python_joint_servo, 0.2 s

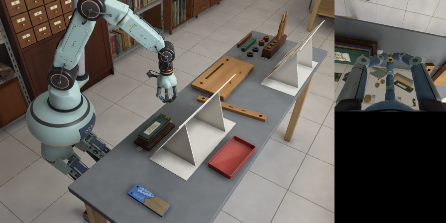R joints -19 15 110 -5 45 -31, 404 147 99, 1 0 -100, 60 80 1, 12, tips 0 -14 146, 12 7 146, -12 7 146. Torso joints 195. Base. Camera 813 -952 1004, -27 72 -64, 94 34 -1
arm.servo_j([-0.339, 0.255, 1.916, -0.082, 0.792, -0.540])
arm.gripper.move(0.012)
arm.move_thumb(0.000, -0.014, 0.146)
arm.move_index(0.012, 0.007, 0.146)
arm.move_middle(-0.012, 0.007, 0.146)
torso.move(0.195)
base.move(0.000, 0.000, 0.000)

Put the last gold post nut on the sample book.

arm.servo_j([-0.313, 0.234, 1.920, -0.078, 0.815, -0.978])
arm.gripper.move(0.000)
arm.move_thumb(0.000, -0.006, 0.142)
arm.move_index(0.001, 0.001, 0.140)
arm.move_middle(-0.001, 0.001, 0.140)
